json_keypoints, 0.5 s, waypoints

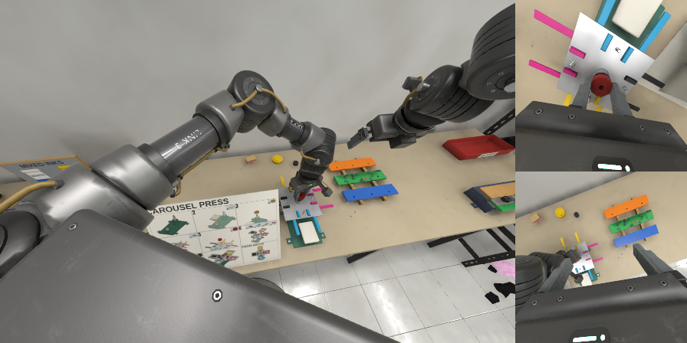R 570 -153 404, 44 10 -89, 37 -93 8, 110. L 522 -16 117, 0 0 -100, -69 72 0, 34. Base. Head 20 52. Camera 121 27 730, 58 21 -78, 34 -94 0
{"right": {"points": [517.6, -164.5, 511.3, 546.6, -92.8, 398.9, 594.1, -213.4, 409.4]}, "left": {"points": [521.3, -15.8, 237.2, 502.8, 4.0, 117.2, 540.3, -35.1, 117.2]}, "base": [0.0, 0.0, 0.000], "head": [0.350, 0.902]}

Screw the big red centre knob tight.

{"right": {"points": [517.5, -165.5, 511.2, 546.5, -93.7, 398.8, 594.0, -214.2, 409.2]}, "left": {"points": [520.8, -17.1, 237.0, 516.1, -8.3, 117.0, 526.1, -25.6, 117.0]}, "head": [0.348, 0.902]}
